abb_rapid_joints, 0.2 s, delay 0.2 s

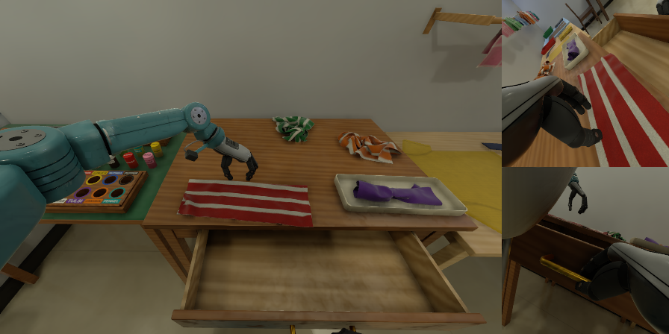R joints 33 67 -122 124 -87 -69 148, 213 -189 729, 35 51 -79, 90 6 43, 0, tips 17 46 123, 22 59 124, 7 47 124. L joints 98 19 -98 63 122 -56 -54, 589 36 896, 0 -1 -100, -7 100 -1, 40, tips 15 -19 124, 21 -74 126, 4 -75 125. Torso joints 247. Base. Head 0 42. Camera 177 0 1308, 74 0 -67, 0 -100 0
T_ROB_R: MoveAbsJ [32.8,67.3,-122.3,124.4,-86.6,-69.2,147.7], vmax, fine, tool0;
T_ROB_R: g_MoveTo 0.0;
T_ROB_R: Set_thumb [17.4,45.7,122.6];
T_ROB_R: Set_index [22.2,58.7,124.2];
T_ROB_R: Set_middle [7.1,46.6,123.8];
T_ROB_L: MoveAbsJ [98.1,19.5,-97.6,63.1,122.1,-55.9,-53.9], vmax, fine, tool0;
T_ROB_L: g_MoveTo 40.1;
T_ROB_L: Set_thumb [15.3,-19.1,124.2];
T_ROB_L: Set_index [21.4,-73.9,125.6];
T_ROB_L: Set_middle [4.4,-74.7,124.9];
Set_torso [247.0];
Set_base [0.0,0.0,0.0];
Set_head [0.1,42.1];

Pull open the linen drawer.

T_ROB_R: MoveAbsJ [32.8,67.7,-122.5,125.1,-87.0,-69.2,147.4], vmax, fine, tool0;
T_ROB_R: Set_thumb [15.5,67.8,111.5];
T_ROB_R: Set_index [20.7,44.9,118.3];
T_ROB_R: Set_middle [5.3,39.5,119.6];
T_ROB_L: MoveAbsJ [98.0,19.5,-97.6,63.1,122.1,-55.9,-54.0], vmax, fine, tool0;
T_ROB_L: g_MoveTo 39.7;
T_ROB_L: Set_thumb [15.4,-19.0,124.2];
T_ROB_L: Set_index [21.3,-73.9,125.6];
T_ROB_L: Set_middle [4.4,-74.7,124.8];
Set_base [-12.7,0.0,0.0];
